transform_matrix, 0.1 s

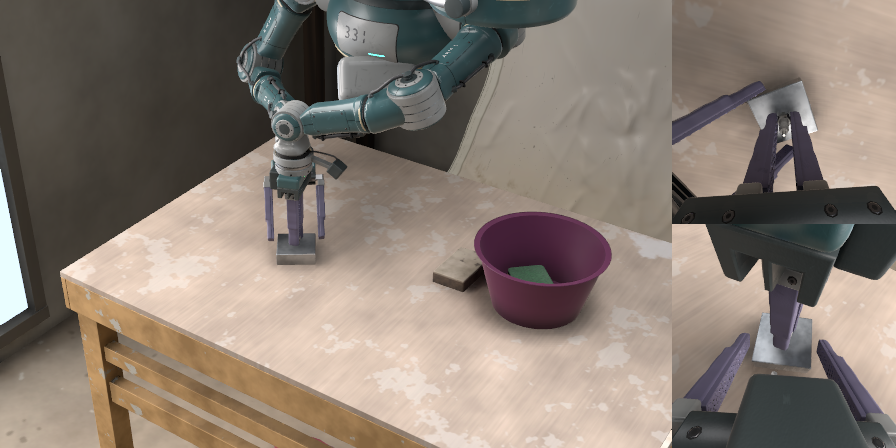R 302 -36 36, 60 48 -65, 62 -78 0, 80. L 316 -26 42, 0 0 -100, 94 34 0, 14. Camera 1592 955 1074, -69 -49 -53, -57 82 -1
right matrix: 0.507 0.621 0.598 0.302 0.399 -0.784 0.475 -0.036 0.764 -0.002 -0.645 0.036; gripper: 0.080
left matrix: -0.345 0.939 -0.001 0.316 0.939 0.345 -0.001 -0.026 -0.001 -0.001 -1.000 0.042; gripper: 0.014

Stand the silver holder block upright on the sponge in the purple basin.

right matrix: 0.507 0.621 0.598 0.283 0.399 -0.784 0.476 -0.052 0.764 -0.002 -0.645 0.052
left matrix: -0.345 0.938 -0.001 0.316 0.938 0.345 -0.001 -0.027 -0.001 -0.001 -1.000 0.048; gripper: 0.000
